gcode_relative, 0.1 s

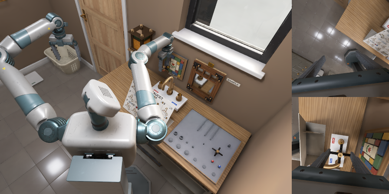R 761 -332 322, -1 -1 -100, 75 -66 0, 83. L 606 323 514, 0 0 -100, 0 -100 0, 128. Base. Camera -328 -185 1279, 63 -1 -78, 2 -100 2

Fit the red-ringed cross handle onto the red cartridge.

T1 G91 G1 X0.1 Y-0.1 Z-23.2 A0.0 B0.0 C0.0 S72.8
